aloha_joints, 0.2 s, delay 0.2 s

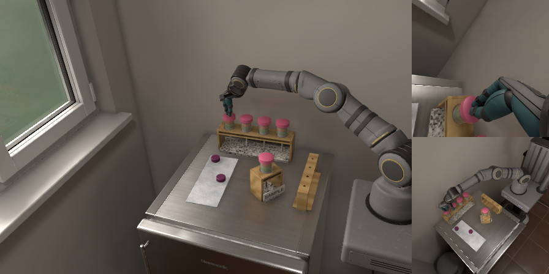R joints 32 59 31 42 -50 54 42, 656 -254 169, 0 0 -100, 71 -71 0, 0, tips 13 28 105, 17 40 105, 3 42 105. Torso joints 574. Base. Camera 177 933 906, 37 -75 -55, -92 -39 -8
[0.556, 1.026, 0.537, 0.727, -0.870, 0.947, 0.733, 0.00, 0.013, 0.028, 0.105, 0.017, 0.040, 0.105, 0.003, 0.042, 0.105, 0.574, 0.000, 0.000, 0.000]

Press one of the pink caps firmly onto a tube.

[0.705, 0.792, 0.574, 1.084, -0.862, 0.868, 0.799, 0.00, 0.013, 0.037, 0.102, 0.017, 0.037, 0.103, 0.003, 0.041, 0.104, 0.575, 0.000, 0.000, 0.000]
